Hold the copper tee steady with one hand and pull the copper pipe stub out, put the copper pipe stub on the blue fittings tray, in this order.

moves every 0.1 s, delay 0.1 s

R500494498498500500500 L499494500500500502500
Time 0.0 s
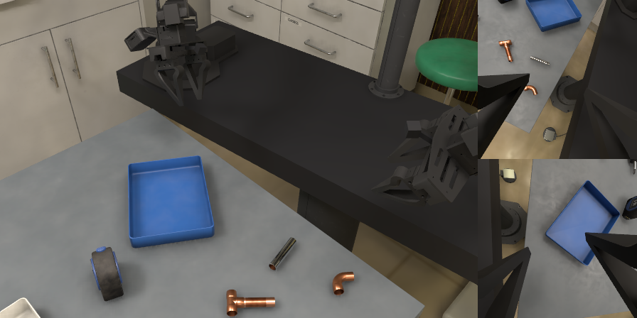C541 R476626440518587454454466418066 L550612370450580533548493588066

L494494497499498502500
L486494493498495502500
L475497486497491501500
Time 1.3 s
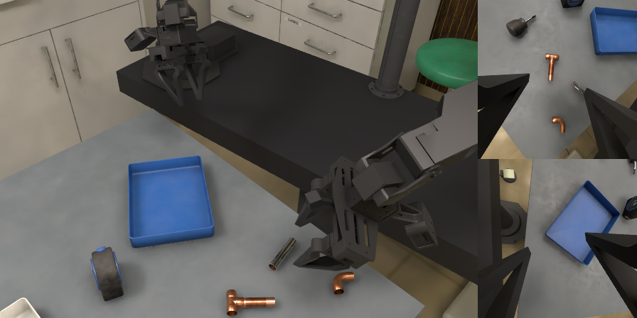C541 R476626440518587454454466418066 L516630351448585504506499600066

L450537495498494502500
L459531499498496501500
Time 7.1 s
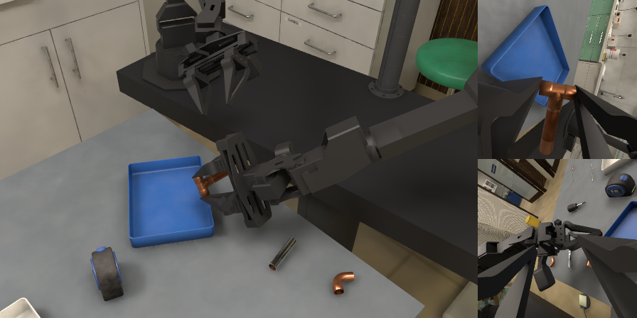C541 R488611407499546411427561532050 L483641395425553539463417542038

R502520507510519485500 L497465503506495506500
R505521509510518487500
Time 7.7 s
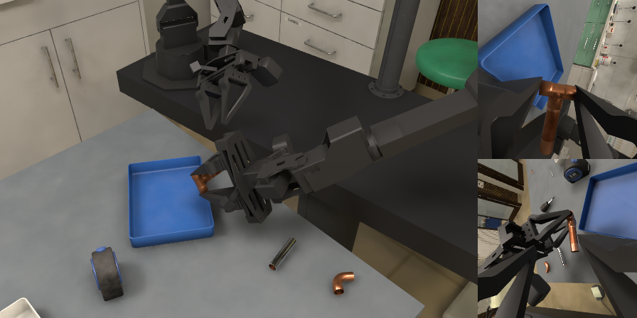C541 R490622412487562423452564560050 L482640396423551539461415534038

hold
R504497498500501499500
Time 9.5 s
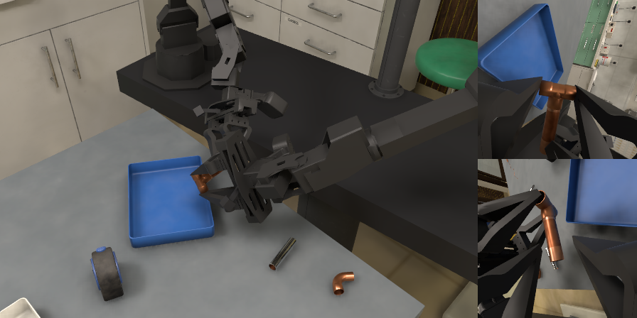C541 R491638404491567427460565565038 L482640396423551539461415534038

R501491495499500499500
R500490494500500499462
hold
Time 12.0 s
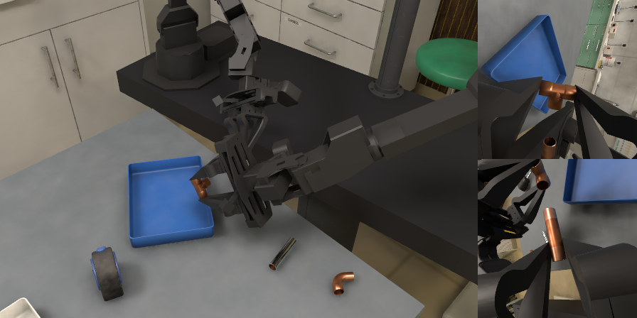C541 R497637411493569428450560562014 L483641393425555536463419546038

R475487503494490513500 L502500488484514500500
R475488503495489515500 L503501485482515500500
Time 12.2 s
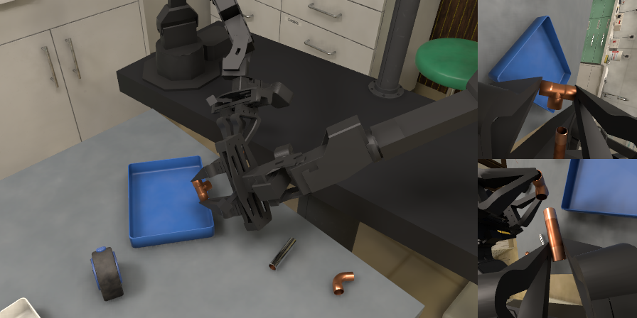C541 R494638412492568427442556559014 L483642391428559537466424555038

R475489502495489516500 L503502482480515499500
R476489503496489516500 L504503480480515499500
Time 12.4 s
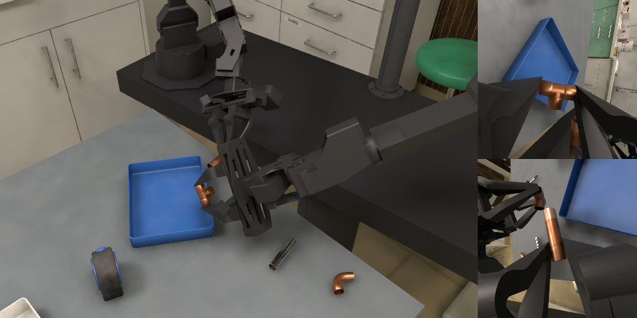C541 R491639412491567426435552556014 L484643389431562537470429563038

R477490503497489516500 L505504477479514498500
R478490503498489516500 L506505474479514497500
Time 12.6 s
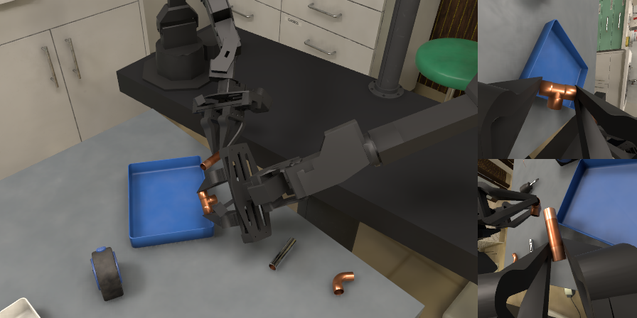C541 R487640413489566426427546552014 L486645386435568535474437573038

R479491503499489516500 L507505471479513496500
R478491503499489516500 L507505467479512496500
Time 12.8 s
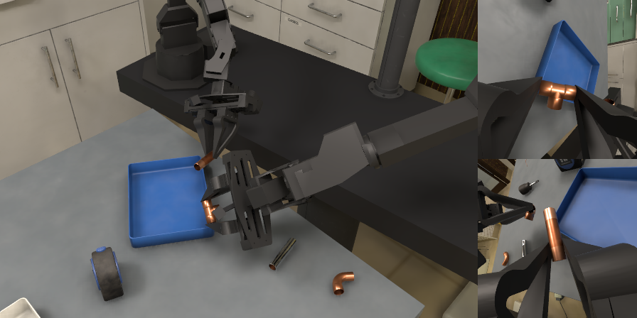C541 R484641414487566426420538548014 L487647383440573532478446582038

R477492503500489516500 L508504464478511495500
R477493503501489516500 L508503461478511495500
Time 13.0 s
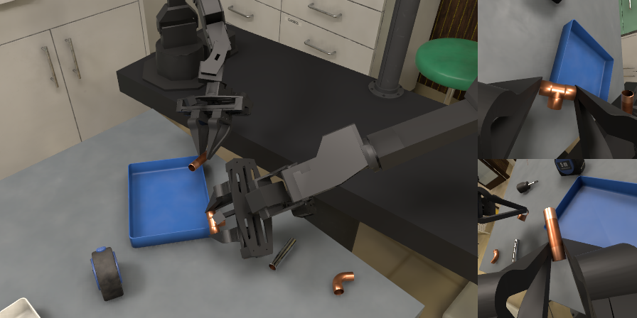C541 R479642414485566426413527542014 L489650376445580525483460590038

R476494503501489516500 L508502459477510494500
R476494503502490515500 L508501456478509494500
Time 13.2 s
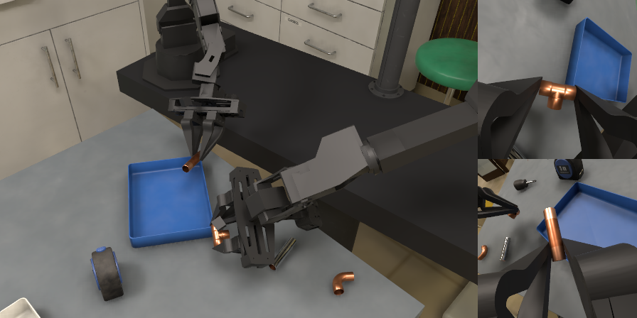C541 R477643415483567427410519538014 L491651372449583521486468594038

R475495503502490514500 L508499454477508494500
R475499504504491512500 L507497455479506494500
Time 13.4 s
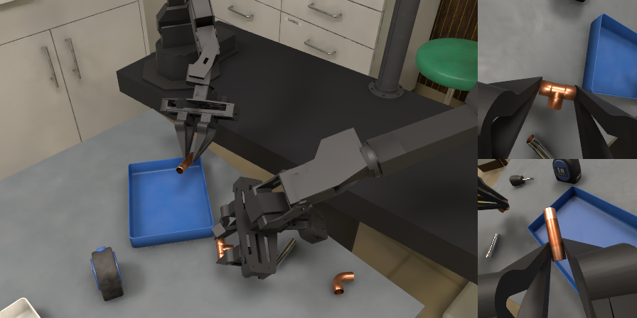C541 R472645416481568429406508532014 L493652364454588510491484598038

R476503505504492509500 L505495458481505494500
R479503504504495506500 L503494466485504496500
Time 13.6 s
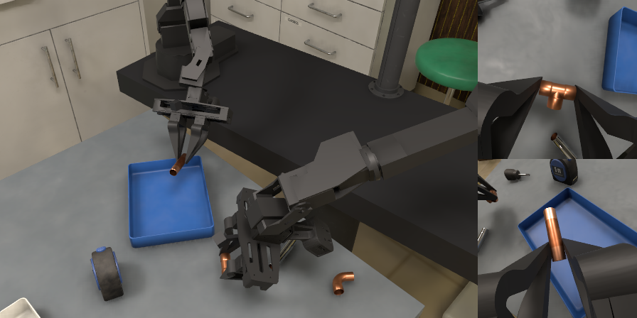C541 R468647417481569430404502528014 L494653358458591503493494600038

R482502503502497503500 L501493474488503497500
L500492483
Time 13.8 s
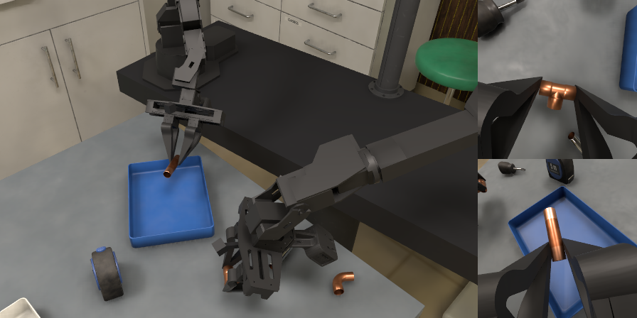C541 R466647417480570431404500527014 L495653355460592499494499600038

R494498501500499500500 L498492490
R497496500
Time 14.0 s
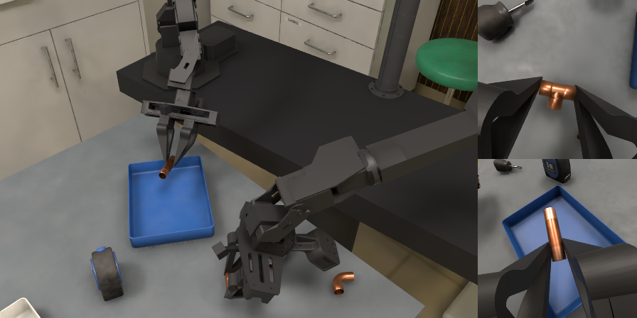C541 R465648418481570432404500527014 L495653353461592497495501600038

hold
hold
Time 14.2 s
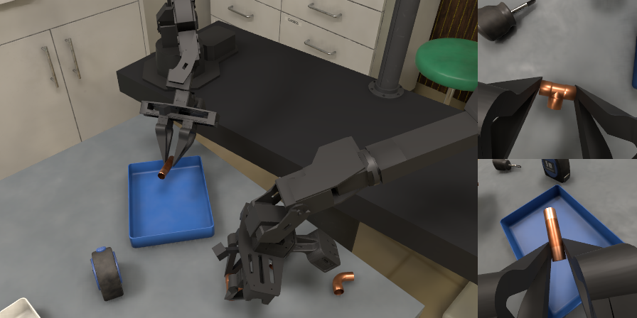C541 R464648418481571432404499527014 L495653353461592497495502600038

R502500493500500499500 L498500497
R503507488502500498500 L499509497499500501500
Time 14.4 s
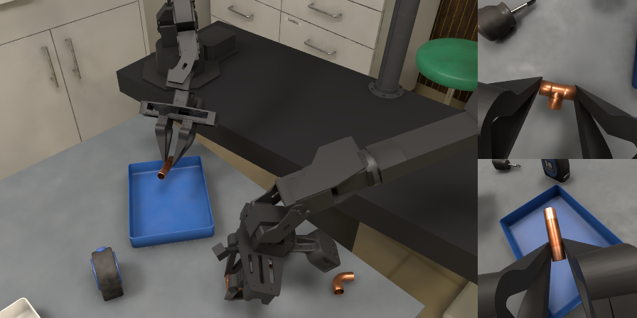C541 R464648418481571432404499527014 L495653353461592497495502600038

R504518483505500496500 L500517498
R504526482507500495500 L501523498
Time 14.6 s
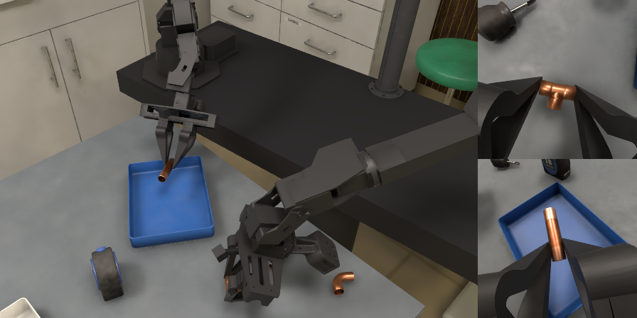C541 R465651416482573434404499526014 L495656353461592496495502600038

R503528486507501495500 L501522499
R502526490505501495500 L500519499
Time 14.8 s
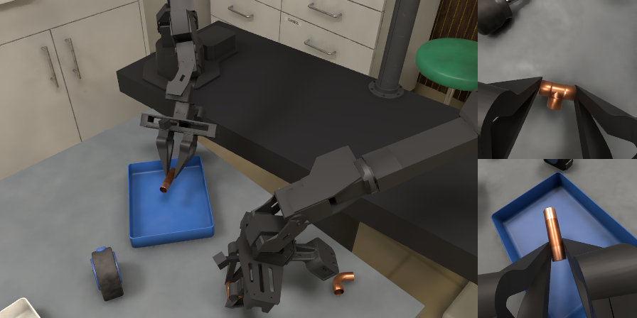C541 R465656414483577438403500526014 L496660353461592496495502600038

R501522496503501497500 L500514499500500501500
R500518500502501498500 L499509499
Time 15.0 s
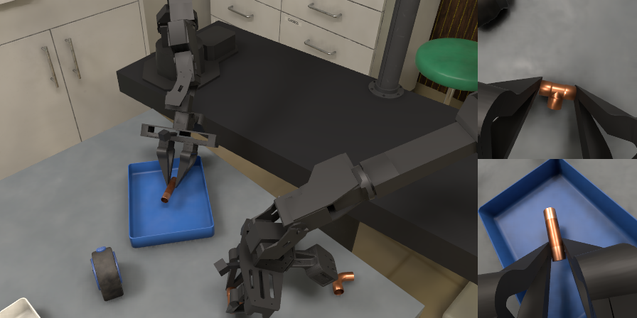C541 R465661414484579440404501527014 L496663353461592496495502600038

R500511501501500499500 L499504499
hold
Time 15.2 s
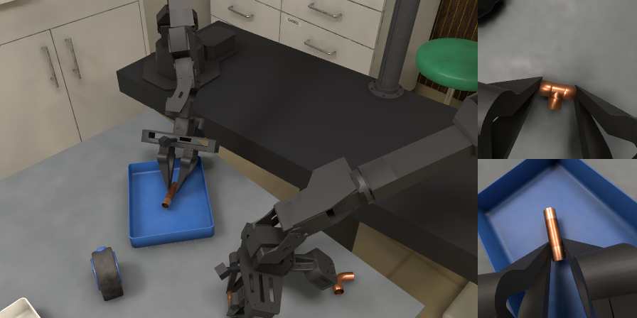C541 R465663414485579441404502528014 L496664353461592496495502600038

hold
hold
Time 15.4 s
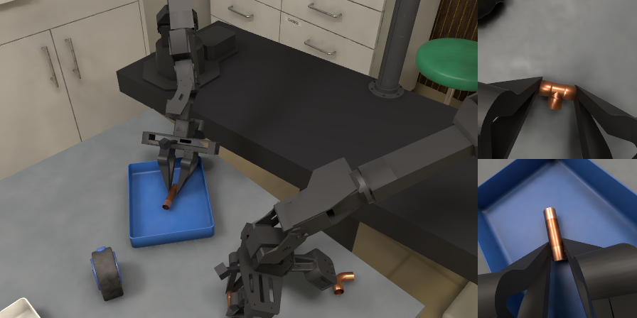C541 R465664414485579441404502527014 L496664353461592496495502600038

R500500500500500500518 L499501499500500500518
hold
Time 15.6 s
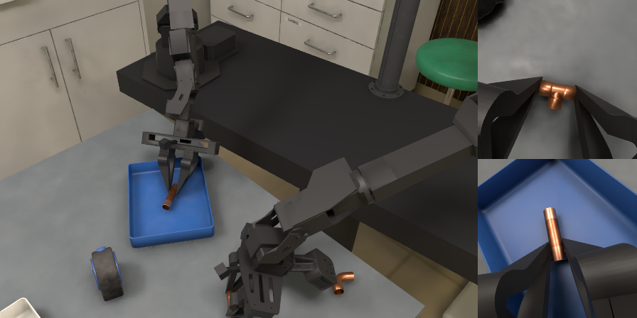C541 R465664414485579441404502527019 L496664353461592496495502600046

L499500499
L499497499500500501500
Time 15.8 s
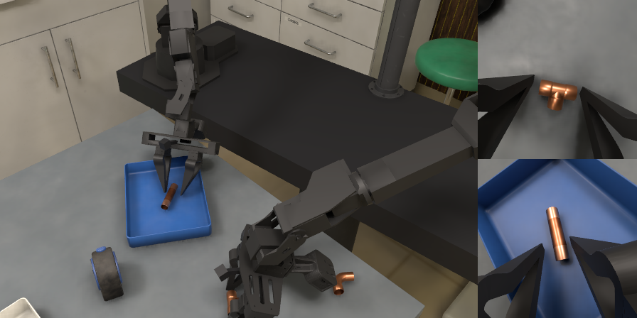C541 R466664414485579441404502527032 L496665353461592496495502600056

R500497500 L498493499
R499485499498501500500 L497474498500500504500
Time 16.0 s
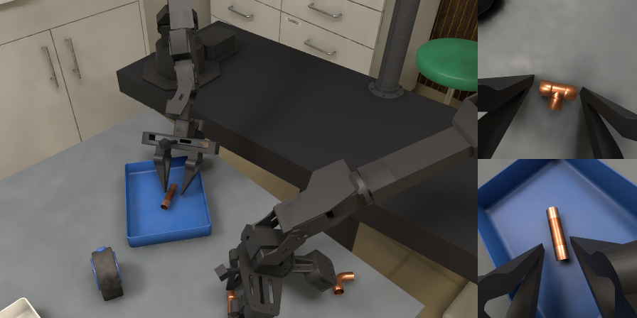C541 R466664414485580441404502527032 L496665353461592496495502600056

R499470500496501500500 L496453498499499506500
R500457502 L500438498499499507500
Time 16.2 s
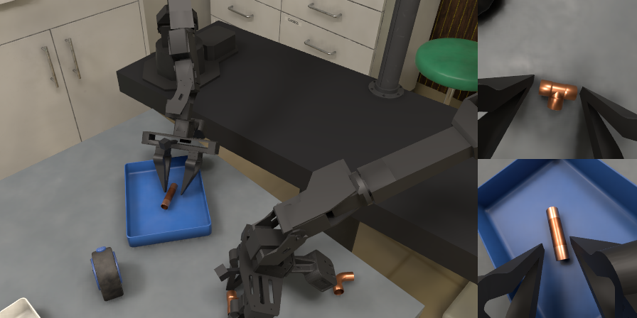C541 R465663415484580442404501527032 L496665353462592496496502600056

R502445506494500500510 L503426498499498510504
R503439512491500501500 L509419499498498515500
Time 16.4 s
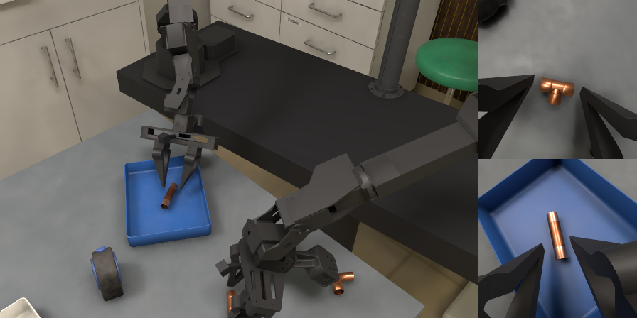C541 R465657416484579441404500527037 L497658353460592496495502600060

R503436519489500502524 L516420500498498520505
R501438527486500503500 L524425502498497524500
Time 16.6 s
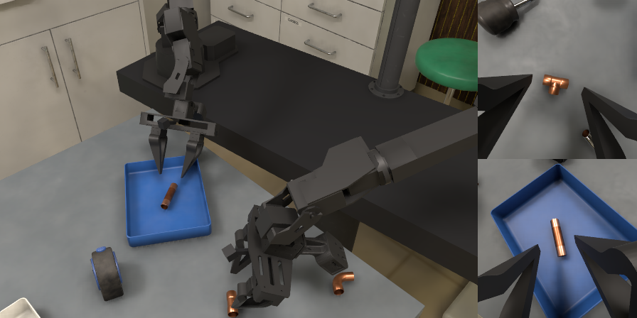C541 R466648419483576437404500527061 L500648353453588495494503600065

R499443535485499504505 L531432504498497526500
R498454539486499504500 L537444505499497524500
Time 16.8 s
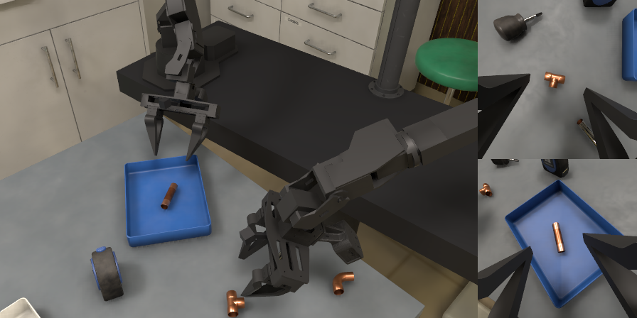C541 R466642423482573434404501527066 L504642354446584494492502600065

R497465540488498504500 L538455506499498522500
R498476534490498503500 L533465505499498517500
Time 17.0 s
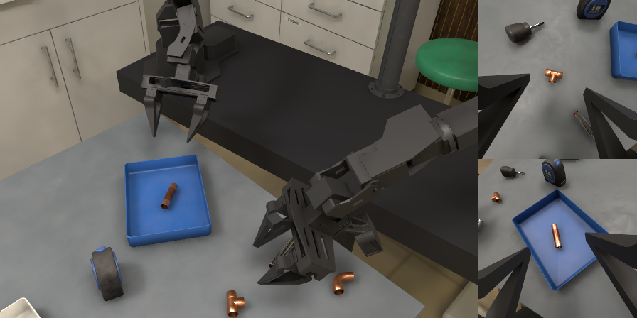C541 R465637430481568430404500527066 L510638355438578493491502600065

R498484526 L525472503499498513500
R499488516 L516476501
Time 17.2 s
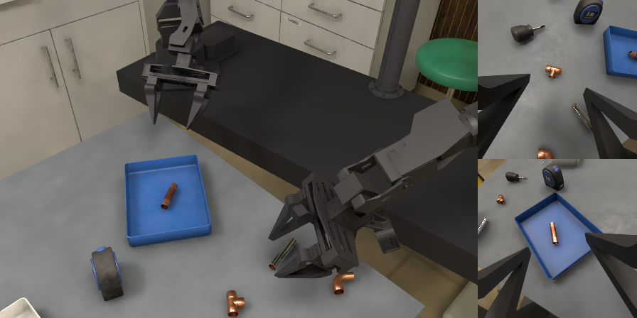C541 R465636435481566427403500526066 L515636356433574492490501600065

hold
R500491504
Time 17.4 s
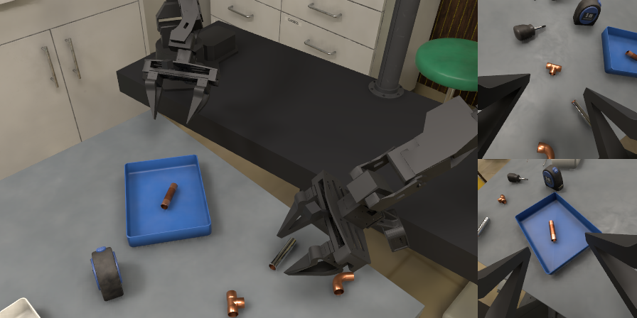C541 R465635436481565427403500525066 L516636356433573492490501599065

hold
hold
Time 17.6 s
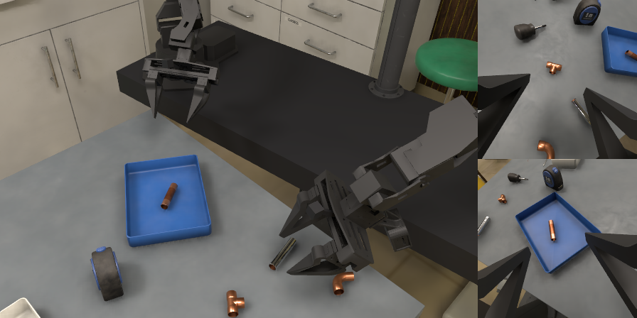C541 R465635436481565427403500525066 L517636356433573492490501599065

hold
hold
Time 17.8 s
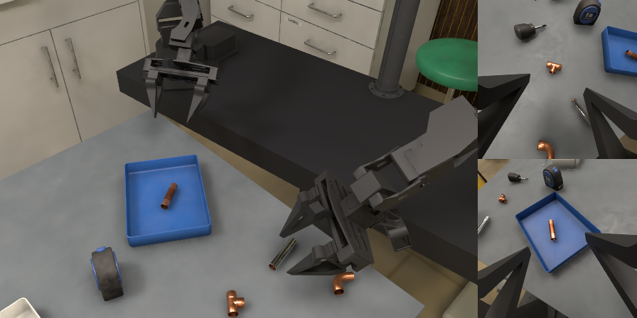C541 R465635437481565427403499525066 L517636356433573492490501599065

hold
hold
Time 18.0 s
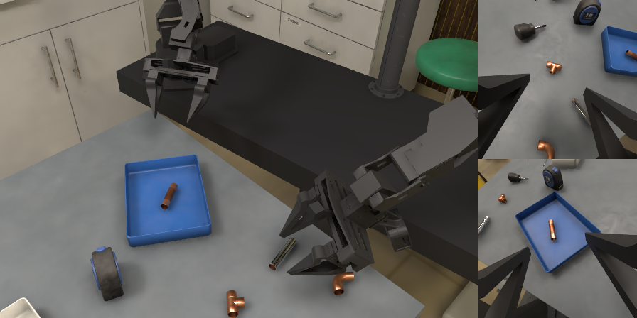C541 R465635437481565427403499525066 L517636356433573492490501599065

hold
hold
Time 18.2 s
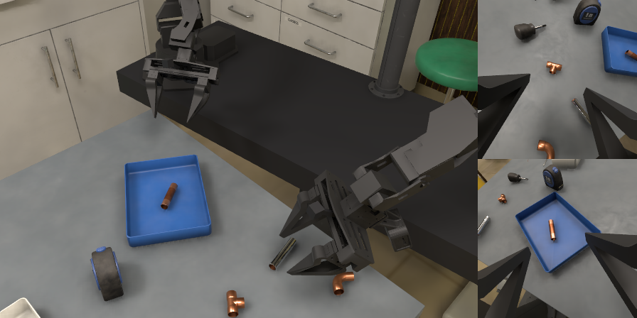C541 R465635437481565427403499525066 L517636356433573492490501599065

hold
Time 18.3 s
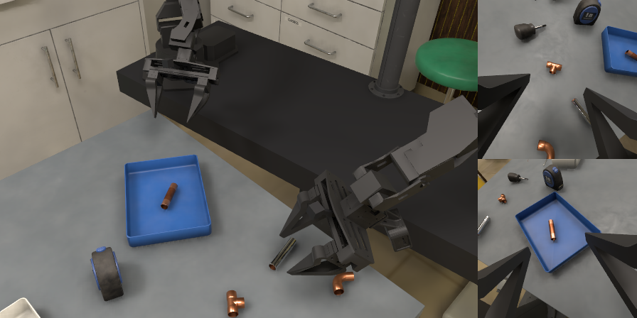C541 R465635437481565427403499525066 L517636356433573492490501599065

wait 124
R500491498
done
